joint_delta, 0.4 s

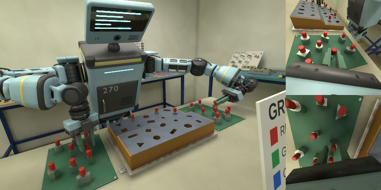R joints 125 56 -107 124 -91 79 -134, 417 -248 47, 0 0 -100, -35 94 0, 34. L joints 109 59 -114 41 -22 115 -132, 442 478 61, -34 -84 -42, -93 38 0, 15. Torso joints 416. Base. Camera 945 -258 378, -85 43 -29, 47 88 -7

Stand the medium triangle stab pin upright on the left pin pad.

L493496501494498499494496 B500500500
